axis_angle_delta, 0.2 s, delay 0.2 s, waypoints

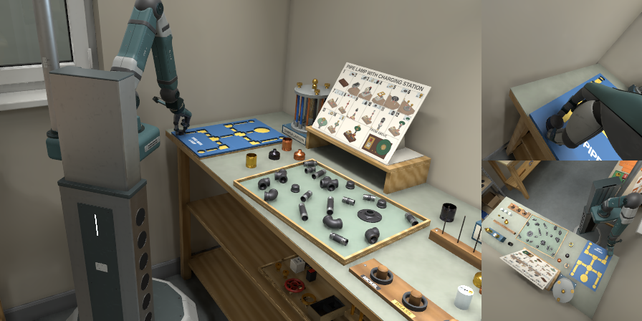R 476 -26 32, 4 18 -98, 93 -36 -3, 14, tips 15 26 125, 15 67 126, 6 45 63. Base. Camera -1240 -811 743, 87 26 -41, 29 -96 3

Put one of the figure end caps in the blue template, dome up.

position: 0.0 0.0 0.1; gripper: 2.5; thumb: 0.0 -0.8 0.0; index: 0.0 0.8 0.0; middle: 0.0 -0.1 0.6
base: 0.0 0.0 0.1
